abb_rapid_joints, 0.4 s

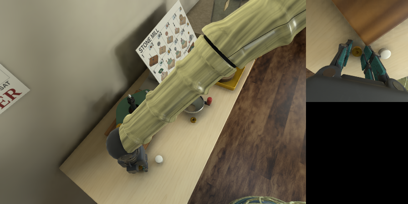R joints 129 -5 36 93 -34 -47 102, 728 124 23, 0 -1 -100, -75 -66 1, 35. Torso joints 575. Camera 526 183 675, 41 -41 -82, -80 -58 -12
MoveAbsJ [129.0,-5.1,35.6,92.5,-34.3,-46.7,101.8], vmax, fine, tool0;
g_MoveTo 35.2;
Set_torso [575.3];

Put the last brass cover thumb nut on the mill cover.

MoveAbsJ [128.7,-5.3,35.4,92.5,-34.5,-46.3,101.5], vmax, fine, tool0;
g_MoveTo 19.2;
